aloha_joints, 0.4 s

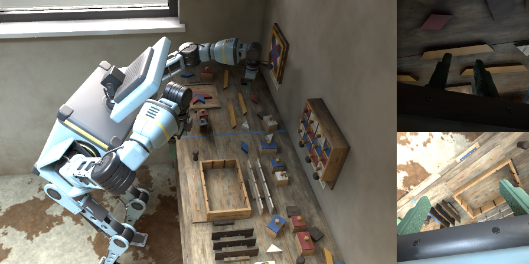R joints 159 27 -86 95 -53 107 -106, 419 -108 313, 0 0 -100, 0 100 0, 110. L joints -41 122 79 56 96 -99 -2, 569 561 121, 0 0 -100, 2 -100 0, 36. Torso joints 352. Base. Camera 719 -977 1211, -19 71 -68, 96 27 2
[-0.717, 2.134, 1.372, 0.970, 1.672, -1.726, -0.028, 0.33, 2.775, 0.479, -1.505, 1.652, -0.929, 1.864, -1.849, 1.00, 0.352, 0.000, 0.000, 0.000]

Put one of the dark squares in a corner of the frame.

[-0.723, 2.142, 1.372, 0.949, 1.674, -1.723, -0.040, 0.33, 2.772, 0.470, -1.508, 1.642, -0.932, 1.865, -1.852, 1.00, 0.352, 0.039, 0.025, 0.084]
